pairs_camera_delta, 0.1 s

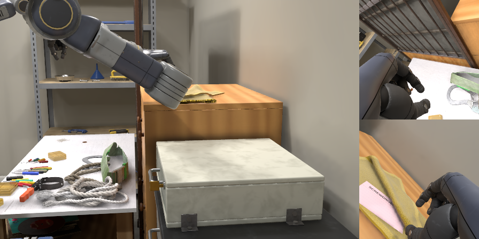R -43 -133 1282, 47 77 43, 68 -63 39, 19, tips 15 23 124, 16 71 125, 6 43 74, -10 40 66, -21 39 59. L -472 -249 1539, 8 95 30, -54 30 -79, 4, tips 15 -33 124, 16 -60 125, 6 -43 75, -10 -40 66, -21 -39 60. Camera 1236, 0 -98 -19

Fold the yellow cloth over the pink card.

R: position x=-13 y=-4 z=+46 rotation rx=+1.0 ry=+1.3 rz=+4.1 grip=+2 thumb thumb_x=+0 thumb_y=-1 thumb_z=+0 index index_x=+0 index_y=+1 index_z=+0 middle middle_x=+0 middle_y=+0 middle_z=+0 ring ring_x=+0 ring_y=+0 ring_z=+0 little little_x=+1 little_y=+0 little_z=+0 | L: position x=-1 y=+0 z=+0 thumb thumb_x=+0 thumb_y=+0 thumb_z=+0 index index_x=+0 index_y=-1 index_z=+0 middle middle_x=+0 middle_y=+0 middle_z=-1 ring ring_x=+0 ring_y=+0 ring_z=+0 little little_x=-1 little_y=+0 little_z=+0
